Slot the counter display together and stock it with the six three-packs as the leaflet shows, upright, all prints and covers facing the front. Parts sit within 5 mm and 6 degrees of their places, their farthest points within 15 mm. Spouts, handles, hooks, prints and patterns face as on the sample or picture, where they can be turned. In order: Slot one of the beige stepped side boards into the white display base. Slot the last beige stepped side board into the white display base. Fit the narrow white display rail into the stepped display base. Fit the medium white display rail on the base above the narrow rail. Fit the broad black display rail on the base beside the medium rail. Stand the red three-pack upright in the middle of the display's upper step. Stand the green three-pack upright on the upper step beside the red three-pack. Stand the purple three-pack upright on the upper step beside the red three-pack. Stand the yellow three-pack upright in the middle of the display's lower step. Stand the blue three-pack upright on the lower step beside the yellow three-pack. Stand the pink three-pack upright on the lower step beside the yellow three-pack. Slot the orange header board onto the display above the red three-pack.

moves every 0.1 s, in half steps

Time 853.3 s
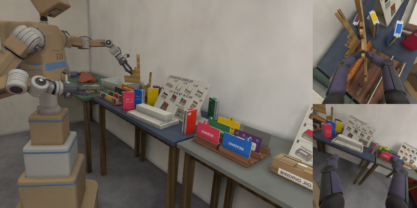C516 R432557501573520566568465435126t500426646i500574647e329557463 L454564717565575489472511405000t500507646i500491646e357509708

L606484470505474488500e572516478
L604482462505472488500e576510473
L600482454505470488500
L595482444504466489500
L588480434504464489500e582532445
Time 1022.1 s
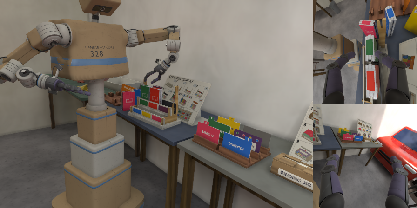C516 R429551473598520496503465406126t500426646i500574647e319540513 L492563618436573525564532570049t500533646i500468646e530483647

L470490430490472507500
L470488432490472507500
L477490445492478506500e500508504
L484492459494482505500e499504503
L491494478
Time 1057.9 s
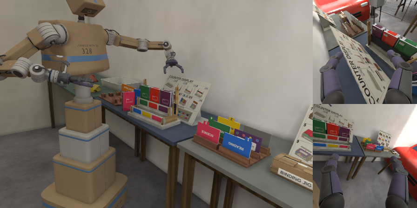C516 R424551517596520521527465410126t500426646i500574647e307540526 L536551660513549414401507489112t500565646i500436647e472506718

L474520600500506500500e494466514
L465530596e494482514
L458542590503504501500e490498512
L452550582505506502500e489504514
L446556576506508504500
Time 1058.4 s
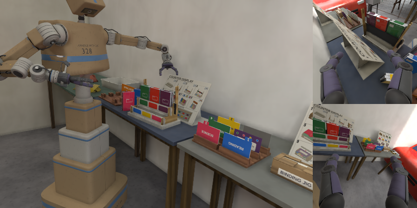C516 R425551517596520521527465410126t500426646i500574647e307540526 L528560685509550414400507493112t500565646i500436647e470502723

L442556567506508504500
L437558563507508505500
L431558559507510505500
L428556554507512505500
L433548545505512506500
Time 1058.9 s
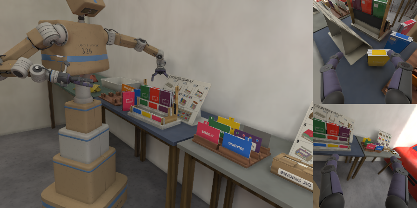C516 R424551517596520521527465411126t500426646i500574647e307540526 L511576702500555417400503502112t500565646i500436647e465507727

L446538536504512504500
L461526524504510504500
L477512512
hold
hold
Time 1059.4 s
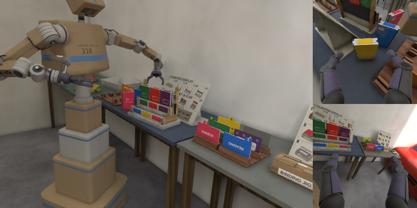C516 R425551517596520521527465411126t500426646i500574647e307540526 L502582708493557418400500509112t500565646i500436647e464510727

hold
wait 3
L498496496
hold
L496498497
hold
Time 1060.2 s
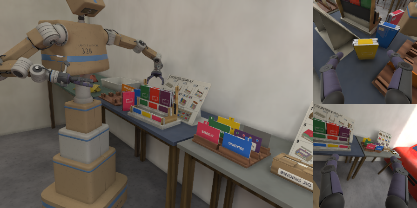C516 R425551517596520521527465410126t500426646i500574647e307540526 L502583708492557418400500509112t500565646i500436647e464510727

hold
L495506485
L494516470
L491526460
L492528457501498497500
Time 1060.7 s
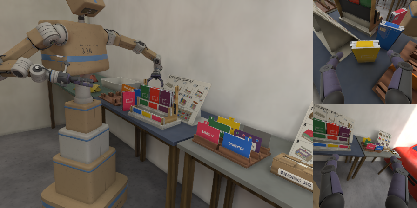C516 R425551517596520521527465410126t500426646i500574647e307540526 L501587701493557418400500509112t500565646i500436647e464511728

L493526459
L495522462
L494520465
L496516470
L496510482
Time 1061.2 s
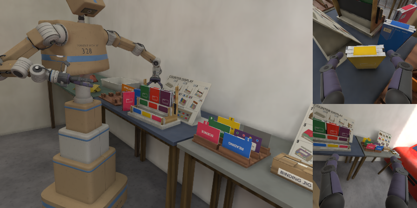C516 R425551517596520521527465410126t500426646i500574647e307540526 L500593692494557418400500508112t500565646i500436647e461515729

L496502493
hold
Lt500494500i500504500
hold
Li500504500
Lt500498500i500504500
Lt500499500i500504500
Lt500499500i500504500
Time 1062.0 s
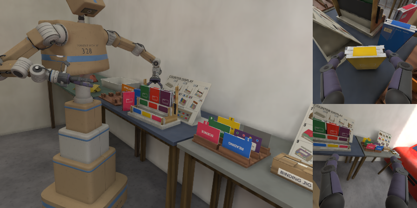C516 R425551517596520521527465410126t500426646i500574647e307540526 L500594692494557418400501508099t500558646i500443647e461516729

Lt500498500i500504500
Lt500497500i500504500
Lt500497500i500504500
Lt500497500i500504500
Lt500497500i500505500
Lt500497500i500499500
Lt500488501i500520500
Lt500473498i500542494
Lt500461494i500558484
hold
Lt500460493i500558483
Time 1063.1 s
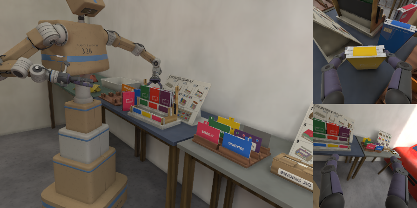C516 R425551517596520521527465410126t500426646i500574647e307540526 L500594692494557418400501508087t500552646i500449647e461516729

hold
hold
L497484499
L497472499
L497466499
L497468499
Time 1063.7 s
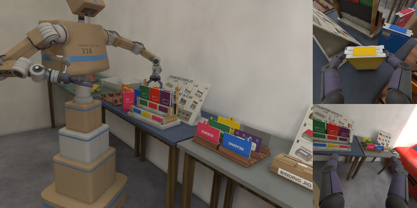C516 R425551517596520521527465411126t500426646i500574647e307540526 L500589692494558418400501508087t500552646i500449647e459513731

L497478499
hold
hold
hold
L500474509500496500500
L504448521500492500500
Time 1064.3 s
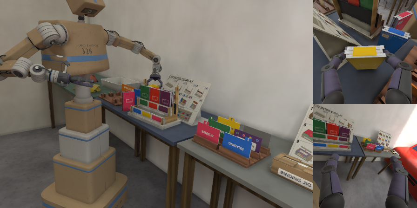C516 R425551517596520521527465410126t500426646i500574647e307540526 L501586693495558418400500507087t500552646i500449647e458511733

L505422533500488500500
L506406539501484497500
L504400540501482497500
L501402538502482499500
L501418529501484497500
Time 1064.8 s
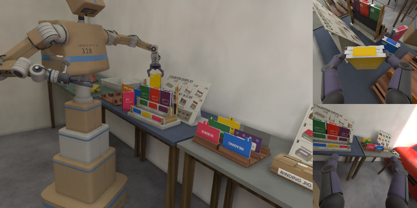C516 R424551517596520521527465411126t500426646i500574647e307540526 L503563703507559419400502492087t500552646i500449647e447499743

L498440519499488498500
L498466510
hold
L499496498
hold
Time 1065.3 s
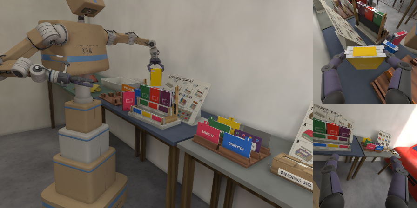C516 R425551517596520521527465411126t500426646i500574647e307540526 L504556706512558420401502487087t500552646i500449647e443495745

hold
hold
B500495505
B499485514
B498474525
